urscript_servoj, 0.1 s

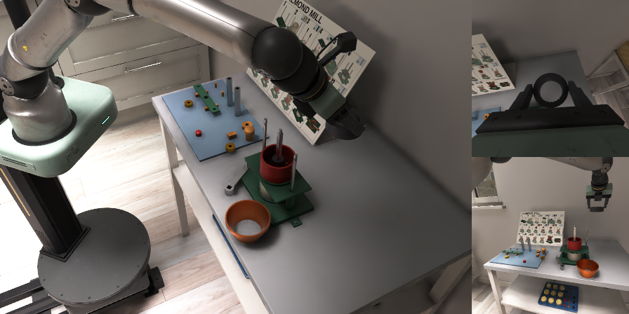R joints 2 42 -7 59 44 54 114, 796 37 317, 52 44 -73, 66 -75 0, 72. Torso joints 492. Camera 821 -591 806, -26 66 -71, 93 36 -1
servoj([0.0377, 0.7416, -0.1149, 1.0362, 0.7637, 0.9424, 1.9939])
rq_move(89)
set_torso([0.492])

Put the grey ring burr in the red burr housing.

servoj([0.0309, 0.6461, -0.1182, 1.0864, 0.7497, 0.9872, 2.0098])
rq_move(112)
